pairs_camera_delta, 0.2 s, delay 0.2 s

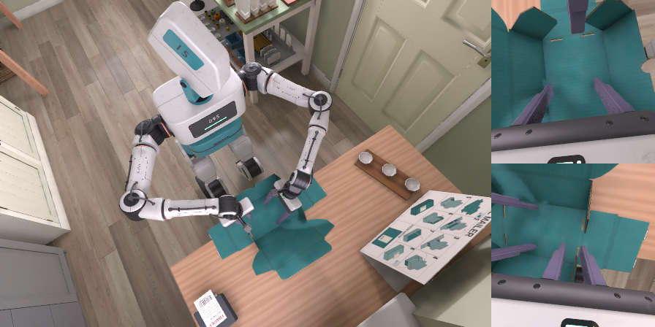R -3 232 1102, 22 36 91, -84 54 -1, 32. L 117 209 1150, -31 58 75, -50 -77 39, 90. Base. Camera 1954, -9 -40 -91

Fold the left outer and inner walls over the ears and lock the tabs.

R: position x=-1 y=+40 z=+42 rotation rx=-2.2 ry=-6.6 rz=+3.0 | L: position x=+26 y=-55 z=-55 rotation rx=+6.8 ry=+11.3 rz=-5.7 grip=+34 | base forward=+0 left=+0 turn_left=+0.0
